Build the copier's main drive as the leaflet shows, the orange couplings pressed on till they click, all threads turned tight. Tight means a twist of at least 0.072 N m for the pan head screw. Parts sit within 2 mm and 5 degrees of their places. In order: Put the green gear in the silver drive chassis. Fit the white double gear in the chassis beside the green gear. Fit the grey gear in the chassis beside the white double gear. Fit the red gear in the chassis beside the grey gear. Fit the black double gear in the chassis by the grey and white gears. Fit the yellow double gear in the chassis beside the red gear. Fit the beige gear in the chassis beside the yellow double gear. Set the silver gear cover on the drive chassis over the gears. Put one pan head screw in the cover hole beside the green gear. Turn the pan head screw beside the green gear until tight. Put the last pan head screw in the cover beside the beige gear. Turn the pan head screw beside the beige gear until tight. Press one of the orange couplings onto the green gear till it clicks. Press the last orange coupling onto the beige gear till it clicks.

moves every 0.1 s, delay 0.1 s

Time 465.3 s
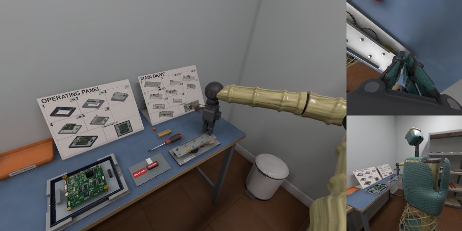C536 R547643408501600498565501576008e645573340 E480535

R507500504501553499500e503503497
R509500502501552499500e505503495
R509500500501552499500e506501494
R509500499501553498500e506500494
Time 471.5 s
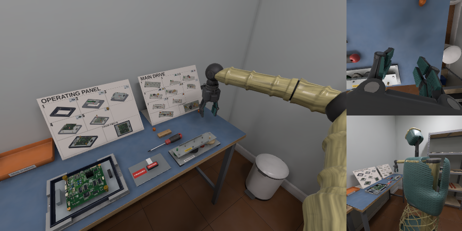C536 R549630433500600499597500523061e635569349 E480535

R495500524501464500500
R496499524501464500500
R496498524501464500500
R496499525501464499500e482503513
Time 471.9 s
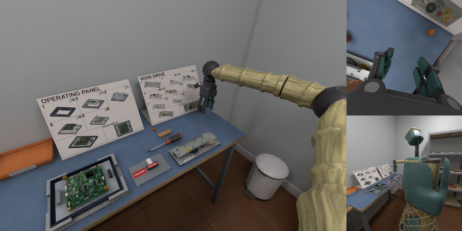C536 R547630444500600499571501571061e628568354 E480535

R496499525501464499500
R495500524500464500500
R496499524500464500500
R496499523501465499500
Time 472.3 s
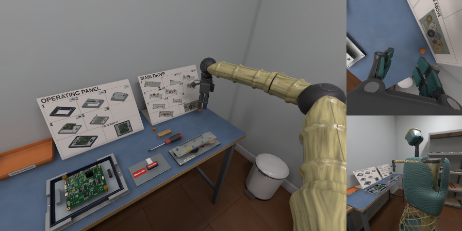C536 R546630455500600498523502597061e619568360 E480535

R496500521501465499500
R497501515501469500500
R498501510501474500500
R499502508501482499500
